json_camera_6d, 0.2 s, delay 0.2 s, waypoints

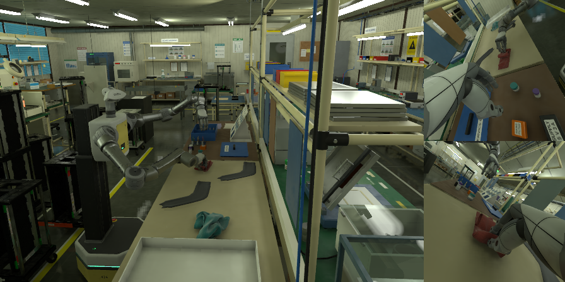R -67 174 2119, 24 69 68, 35 -72 60, 4, tips 16 37 134, 24 57 137, 7 58 137, -11 53 132. L -79 -99 2477, 1 96 27, -32 -25 91, 44, tips 14 -21 134, 25 -81 135, 6 -81 135, -11 -82 131. Base. Camera 1560, -1 -96 -27
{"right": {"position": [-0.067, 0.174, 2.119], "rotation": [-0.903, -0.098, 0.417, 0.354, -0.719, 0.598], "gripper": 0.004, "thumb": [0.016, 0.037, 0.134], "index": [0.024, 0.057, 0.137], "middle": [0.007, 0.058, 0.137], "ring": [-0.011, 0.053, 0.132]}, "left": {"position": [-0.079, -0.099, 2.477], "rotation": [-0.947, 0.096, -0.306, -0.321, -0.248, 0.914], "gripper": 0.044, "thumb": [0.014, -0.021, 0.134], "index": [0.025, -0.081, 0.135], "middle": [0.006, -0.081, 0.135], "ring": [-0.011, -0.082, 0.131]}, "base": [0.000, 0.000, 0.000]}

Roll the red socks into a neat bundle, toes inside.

{"right": {"position": [-0.087, 0.182, 2.091], "rotation": [-0.905, -0.101, 0.412, 0.371, -0.662, 0.651], "gripper": 0.000, "thumb": [0.020, 0.069, 0.119], "index": [0.019, 0.033, 0.126], "middle": [0.006, 0.044, 0.130], "ring": [-0.011, 0.052, 0.132]}, "left": {"position": [-0.080, -0.100, 2.476], "rotation": [-0.947, 0.097, -0.306, -0.321, -0.249, 0.914], "gripper": 0.045, "thumb": [0.013, -0.020, 0.134], "index": [0.025, -0.082, 0.135], "middle": [0.006, -0.081, 0.135], "ring": [-0.011, -0.082, 0.132]}, "base": [0.000, 0.000, 0.000]}
